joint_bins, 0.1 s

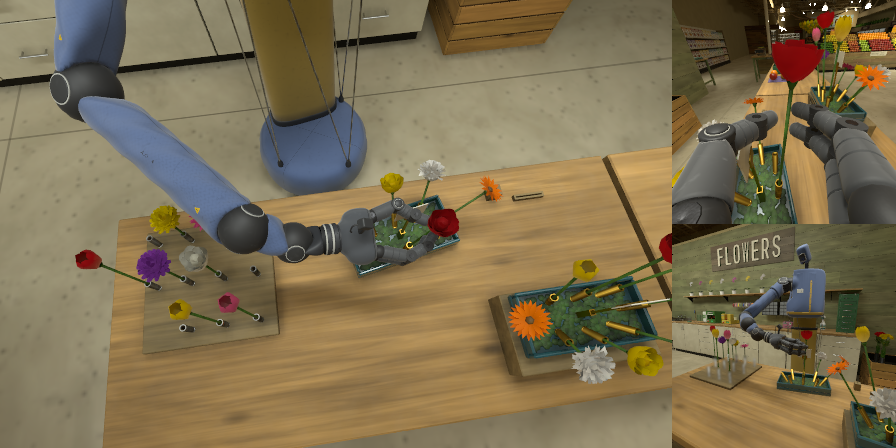R joints 42 33 -52 82 -40 26 133, 860 26 1020, 16 97 -18, 98 -18 -10, 17, tips 0 -20 177, 15 19 178, -15 19 178. Torso joints 888. Base. Camera 1036 -212 1711, -33 10 -94, 32 95 -1

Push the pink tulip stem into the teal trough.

127 132 130 130 127 130 128 28 128 128 128 128 128 128 128 128 128 128 128 128 128
